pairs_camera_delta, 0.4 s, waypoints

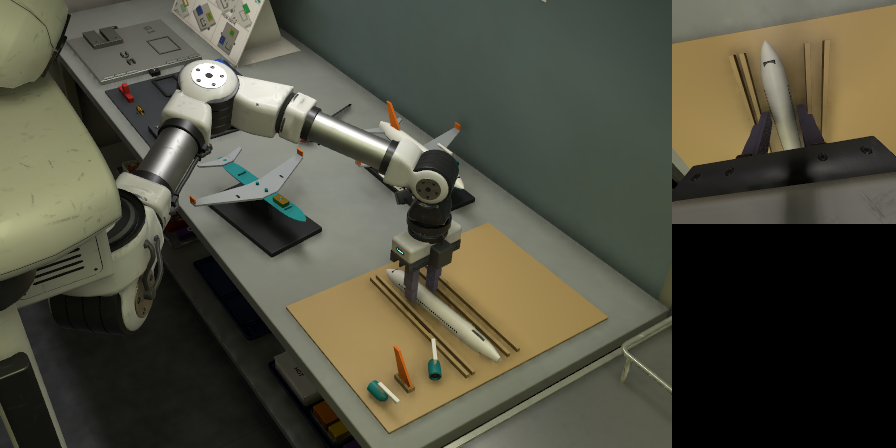R 143 107 1304, -2 79 61, 80 -36 49, 36. Base. Camera 907, 0 -79 -61

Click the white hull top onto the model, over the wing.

position x=-1 y=+6 z=+4 rotation rx=+0.0 ry=+0.6 rz=+0.5 | base forward=+0 left=+0 turn_left=+0.0
